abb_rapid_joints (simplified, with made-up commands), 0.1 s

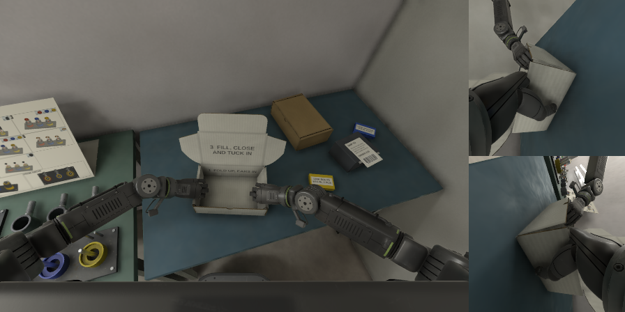R joints 13 42 -55 99 64 -26 -73, 410 -94 20, 49 12 -87, -3 99 12, 23, tips 12 18 105, 17 53 105, 3 55 105, -10 50 103, -24 51 92. L joints 20 46 -57 92 93 -31 -101, 425 125 23, 45 -19 -87, 16 98 -13, 9, tips 16 -30 103, 18 -51 104, 3 -51 103, -10 -55 102, -24 -56 92. Torso joints 846. Base. Head 0 56. Camera 118 -1 704, 56 0 -83, 0 -100 0
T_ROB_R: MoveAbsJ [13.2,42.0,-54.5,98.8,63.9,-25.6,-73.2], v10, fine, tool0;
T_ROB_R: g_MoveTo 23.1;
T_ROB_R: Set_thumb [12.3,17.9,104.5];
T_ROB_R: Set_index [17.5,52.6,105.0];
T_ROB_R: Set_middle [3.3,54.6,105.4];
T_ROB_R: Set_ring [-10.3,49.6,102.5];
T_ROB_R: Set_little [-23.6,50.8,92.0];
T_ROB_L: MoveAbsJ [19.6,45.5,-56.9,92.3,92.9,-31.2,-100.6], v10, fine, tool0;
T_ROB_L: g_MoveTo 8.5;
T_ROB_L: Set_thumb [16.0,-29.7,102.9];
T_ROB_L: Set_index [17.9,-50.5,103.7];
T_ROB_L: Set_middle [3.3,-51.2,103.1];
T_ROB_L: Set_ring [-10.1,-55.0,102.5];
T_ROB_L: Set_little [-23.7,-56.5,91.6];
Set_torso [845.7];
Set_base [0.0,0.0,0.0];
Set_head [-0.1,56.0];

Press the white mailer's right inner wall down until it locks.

T_ROB_R: MoveAbsJ [13.2,41.8,-54.9,98.2,64.6,-24.7,-74.3], v40, fine, tool0;
T_ROB_R: g_MoveTo 8.1;
T_ROB_R: Set_thumb [13.2,22.3,103.7];
T_ROB_R: Set_index [17.5,53.5,105.0];
T_ROB_R: Set_ring [-10.3,50.5,102.5];
T_ROB_R: Set_little [-23.5,51.8,92.0];
T_ROB_L: MoveAbsJ [18.3,44.4,-56.5,90.5,93.7,-29.6,-104.9], v80, fine, tool0;
T_ROB_L: g_MoveTo 14.0;
T_ROB_L: Set_thumb [16.0,-25.3,102.9];
T_ROB_L: Set_index [17.9,-56.0,104.2];
T_ROB_L: Set_middle [3.3,-56.7,103.6];
T_ROB_L: Set_ring [-10.1,-60.5,102.5];
T_ROB_L: Set_little [-23.7,-61.5,91.6];
Set_torso [844.0];
Set_base [0.1,0.0,0.0];
